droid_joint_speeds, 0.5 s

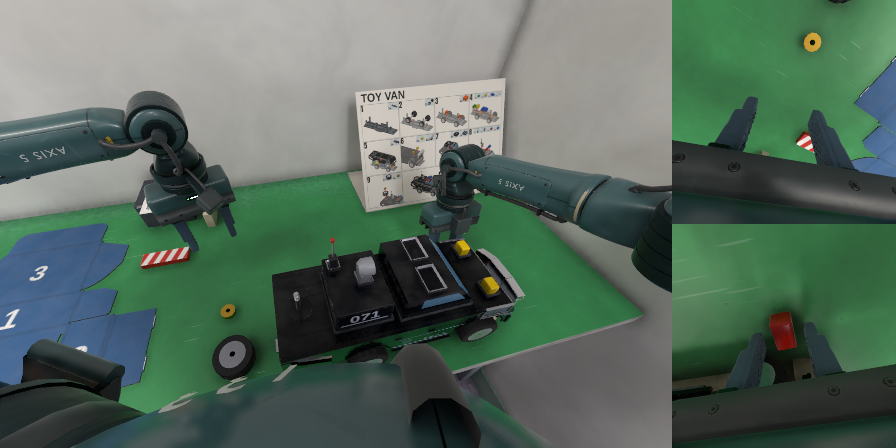R joints 83 11 -104 55 -85 84 10, 547 -106 29, -15 -9 -98, 54 -84 0, 42. L joints 91 77 -91 124 -89 90 94, 358 320 150, 0 0 -100, -74 68 0, 56. Torso joints 382. Base. Head 16 46. Camera 107 21 511, 67 19 -72, 27 -96 0

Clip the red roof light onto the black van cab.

[-0.01, 0.00, 0.00, 0.01, -0.01, -0.02, 0.01, 0.98, 0.00, 0.00, 0.00, 0.00, 0.00, 0.00, 0.00, 0.49, 0.000, 0.000, 0.000, 0.000, 0.00, 0.00]
